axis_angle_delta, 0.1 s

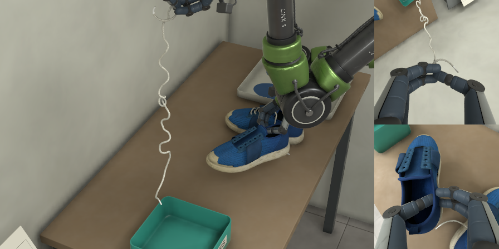R 490 18 108, 42 49 -76, 76 -65 0, 1, tips 0 -9 129, 12 7 130, -12 10 131. L 550 454 682, 67 -1 -74, 42 83 37, 0, tips 0 2 128, 12 -1 129, -12 -4 131. Base. Camera 22 1438 1213, 37 -72 -59, -89 -45 -1

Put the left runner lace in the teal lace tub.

right position: 0.2 -1.4 5.4; rotation: 0.02 0.00 -1.00 9.3; gripper: 0.0; thumb: 0.0 1.7 -1.2; index: 0.0 -1.1 -0.7; middle: 0.0 -1.4 -0.9
left position: -0.3 0.0 -7.8; rotation: -0.44 0.83 0.35 7.2; thumb: 0.0 -1.3 -1.2; index: 0.0 0.9 -0.8; middle: 0.0 1.4 -0.9
base: 0.0 0.0 0.0
